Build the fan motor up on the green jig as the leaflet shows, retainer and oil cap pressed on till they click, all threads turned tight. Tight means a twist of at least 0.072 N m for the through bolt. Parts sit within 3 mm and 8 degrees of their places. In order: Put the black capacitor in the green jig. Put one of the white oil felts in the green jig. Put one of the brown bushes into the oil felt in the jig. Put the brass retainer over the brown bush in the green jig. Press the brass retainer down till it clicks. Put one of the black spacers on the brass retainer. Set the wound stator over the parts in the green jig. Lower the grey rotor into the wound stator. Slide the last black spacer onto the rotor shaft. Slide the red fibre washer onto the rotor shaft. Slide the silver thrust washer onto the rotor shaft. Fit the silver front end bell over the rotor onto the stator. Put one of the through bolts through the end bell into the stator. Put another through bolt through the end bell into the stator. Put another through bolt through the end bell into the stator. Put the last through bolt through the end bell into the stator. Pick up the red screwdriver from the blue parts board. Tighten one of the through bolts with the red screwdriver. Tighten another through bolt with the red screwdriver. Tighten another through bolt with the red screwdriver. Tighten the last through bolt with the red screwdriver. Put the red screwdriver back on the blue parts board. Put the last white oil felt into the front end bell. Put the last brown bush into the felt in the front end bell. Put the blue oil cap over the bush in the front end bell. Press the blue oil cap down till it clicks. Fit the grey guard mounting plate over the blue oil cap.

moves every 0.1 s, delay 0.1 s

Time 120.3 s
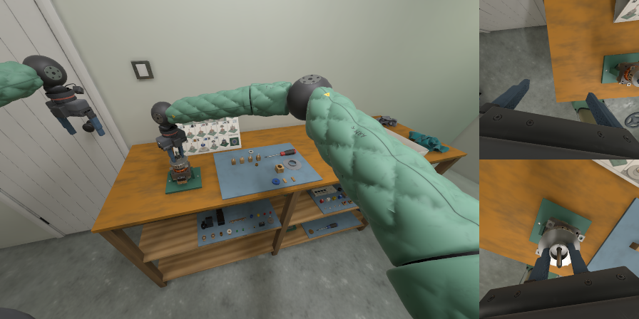C539 R429623396500600500562500578035e549540361 L351586390500600500600500493110e311546270

R502508498
R501504499
R501505499
R501504499
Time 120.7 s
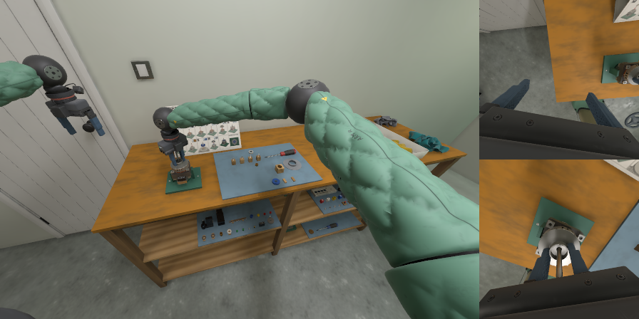C539 R429627396500600500562500578035e549543361 L351586390500600500600500493110e311546270

R501504499
hold
hold
hold
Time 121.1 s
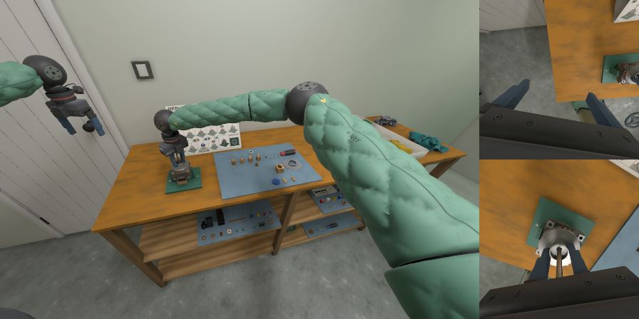C539 R429629396500600500562500578035e549545361 L351586390500600500600500493110e311546270

R501499499500500500510
R501499499500500500508
hold
hold
R501493498
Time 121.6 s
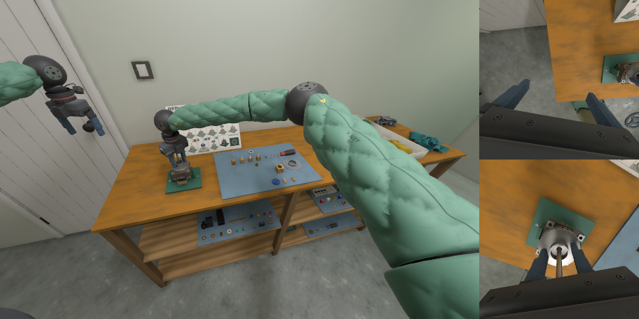C539 R429629396500600500562500578043e549545361 L351586390500600500600500493110e311546270

R501484498
R501469499
R501452499
R508444502500501500500e501476496
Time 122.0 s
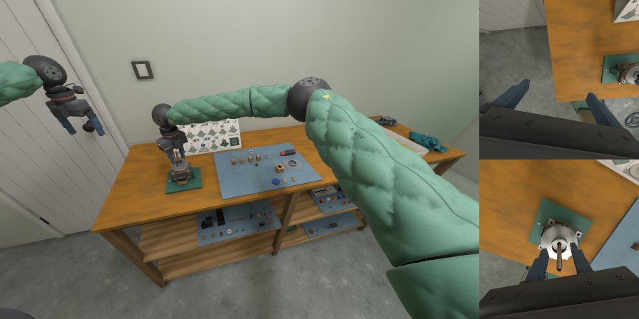C539 R429621396500600500562500578043e550542361 L351586390500600500600500493110e311546270

R521449508500502500500e510478497
R535469516500504500474
R547499522500506500500
R553523525499507500500
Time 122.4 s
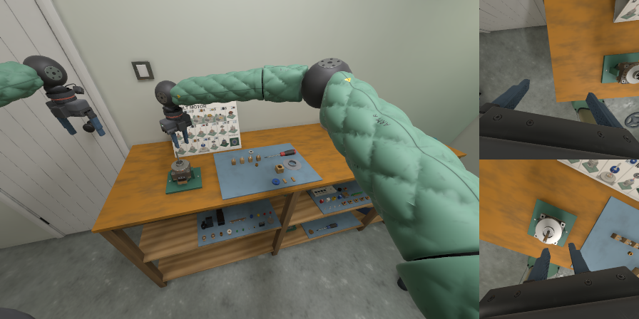C539 R439605401500600501566500576026e557531360 L351586390500600500600500493110e312546271

R554533526500508500500
R551535525500507500500e527523503
R550534524500507500500e527521501
R551534523500507500500
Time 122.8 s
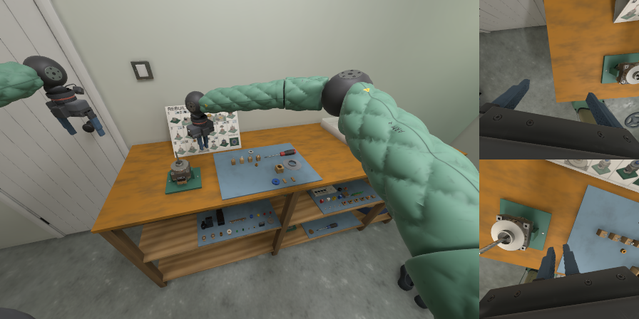C539 R460619411500600500573500568017e573538360 L350587390500600500600500493110e311546270

R552533524501507500500
R552534524500507500500
R549533524500507500500
R542528520500506500500
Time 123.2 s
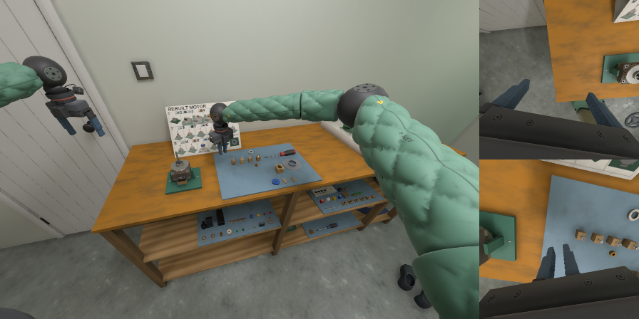C539 R481633422500600500580500561017e587546360 L350586390500600500600500493110e311547270

R530519513501504500500
R517509507501502500500
R507503502
hold
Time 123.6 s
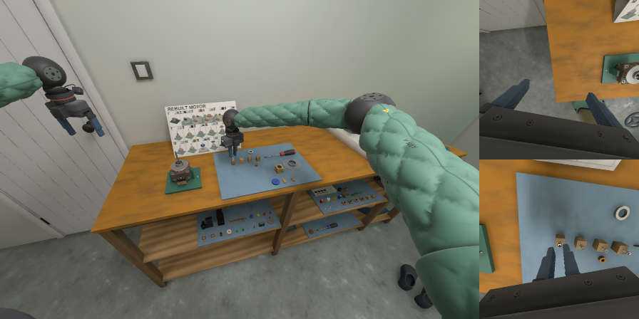C539 R491641427500600500583500556017e594551359 L350587390500600500600500493110e310547270

hold
hold
R501504499
R501509499e489508503
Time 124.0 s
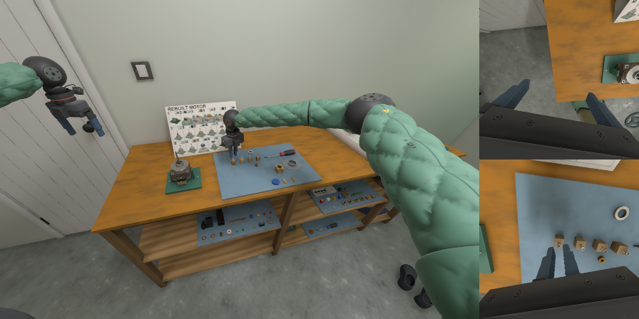C539 R491641427500600500583500556017e594551359 L350587390500600500600500493110e311547270

R501511499
R501509499
R500506498
hold
